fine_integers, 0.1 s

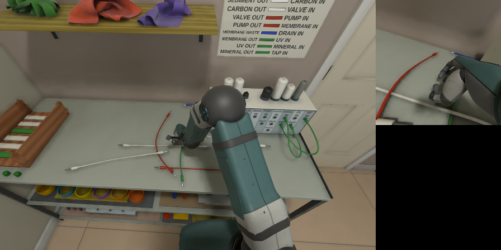R 588 274 825, 13 47 -87, 99 -10 10, 11, tips 17 29 106, 17 65 108, 6 43 74. Base. Head 2 48. Camera 19 176 1559, 67 2 -74, 4 -100 0
58839,27421,82469,-20593,-19062,-6309,1054,1732,2881,10593,1744,6537,10756,629,4334,7419,0,0,0,356,8386

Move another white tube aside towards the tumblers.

61093,22460,82587,-21576,-18296,-6728,1093,1778,2845,10652,1761,6578,10762,624,4361,7380,-1,0,-1,354,8385
